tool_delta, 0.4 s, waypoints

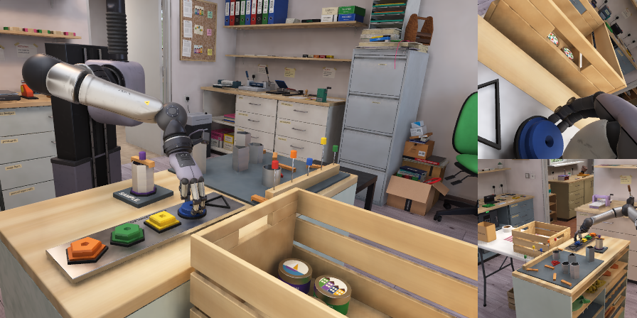R -87 307 667, 0 100 1, 48 1 -88, 43, tips 12 10 105, 20 66 105, 5 66 106, -9 36 46. Base. Camera 340, 1 28 96, 100 -5 0

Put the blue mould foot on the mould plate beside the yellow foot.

R500499501500500500510t500495500i500506500m500507500r500500502 B500500500
